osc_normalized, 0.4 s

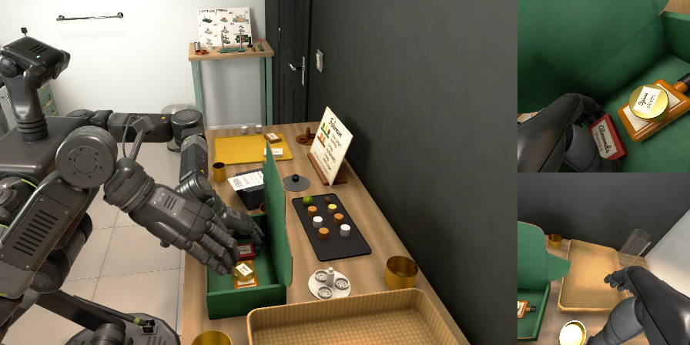R 474 -409 314, 7 23 -97, 96 -28 0, 96, tips 15 -12 123, 21 106 124, 4 106 125, -13 107 122, -28 104 102. L 518 -101 21, 0 0 -100, -99 -12 0, 68, tips 15 -4 124, 21 -87 126, 4 -87 125, -13 -87 121, -28 -83 109. Base. Camera 577 -878 731, -1 86 -51, 100 -1 -3

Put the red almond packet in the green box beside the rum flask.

[0.000, 0.000, 0.000, 0.000, 0.000, 0.000, -1.00, 0.000, 0.000, 0.000, 0.000, 0.000, 0.000, 0.000, 0.000, 0.000, 0.000, 0.000, 0.000, 0.000, 0.000, 0.000, 0.004, -0.001, 0.024, 0.000, 0.000, 0.000, -0.53, 0.000, 0.044, -0.001, 0.000, -0.034, 0.000, 0.000, -0.033, 0.000, 0.000, -0.027, 0.000, 0.000, -0.021, 0.000, 0.000, 0.000, 0.000]
